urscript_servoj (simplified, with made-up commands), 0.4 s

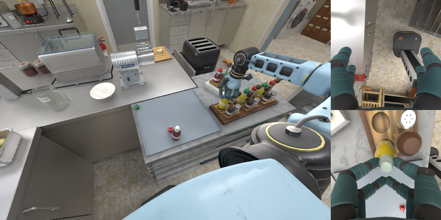R joints 63 99 -74 97 -87 78 18, 359 -548 138, 0 0 -100, -94 33 0, 17, tips 19 -16 130, 19 17 131, -19 5 126, -19 -6 126. L joints 10 120 7 116 -55 92 -64, 357 359 357, 0 0 -100, 0 -100 0, 112, tips 19 66 131, 19 -66 131, -19 -66 131, -19 66 131. Torso joints 799. Base. Head -30 52. Camera 117 -38 612, 53 -31 -79, -50 -87 0
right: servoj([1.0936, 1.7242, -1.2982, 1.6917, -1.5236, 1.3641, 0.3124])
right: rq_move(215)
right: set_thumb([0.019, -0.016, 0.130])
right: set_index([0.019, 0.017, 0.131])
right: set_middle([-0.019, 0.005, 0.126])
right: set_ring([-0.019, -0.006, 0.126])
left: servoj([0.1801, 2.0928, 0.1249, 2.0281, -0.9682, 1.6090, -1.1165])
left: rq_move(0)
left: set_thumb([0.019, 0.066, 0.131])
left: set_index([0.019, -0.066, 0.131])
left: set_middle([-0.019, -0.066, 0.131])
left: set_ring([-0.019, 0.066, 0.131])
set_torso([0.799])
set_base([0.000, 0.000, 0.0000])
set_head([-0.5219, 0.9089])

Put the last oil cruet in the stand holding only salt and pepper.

right: servoj([1.0892, 1.7282, -1.3040, 1.6995, -1.5247, 1.3538, 0.3157])
right: rq_move(250)
right: set_thumb([0.019, 0.003, 0.122])
right: set_index([0.019, -0.014, 0.114])
right: set_middle([-0.019, -0.011, 0.117])
right: set_ring([-0.019, 0.011, 0.117])
left: servoj([0.1812, 2.0921, 0.1240, 2.0284, -0.9686, 1.6092, -1.1167])
set_head([-0.5206, 0.9082])
